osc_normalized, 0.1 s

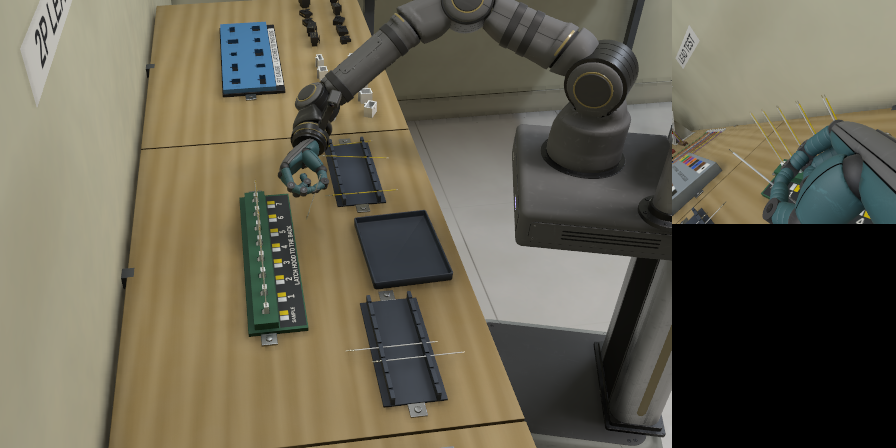R 508 263 918, -61 75 -26, 78 62 -3, 0, tips 15 34 91, 16 42 92, 5 38 54. Base. Camera 324 1222 1647, 12 -77 -63, -99 -16 0

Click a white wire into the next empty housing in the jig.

[0.119, -0.036, 0.020, 0.117, 0.061, -0.133, 1.00, 0.000, 0.000, 0.000, 0.000, 0.000, 0.000, 0.000, 0.000, 0.000, 0.000, 0.000, 0.000]
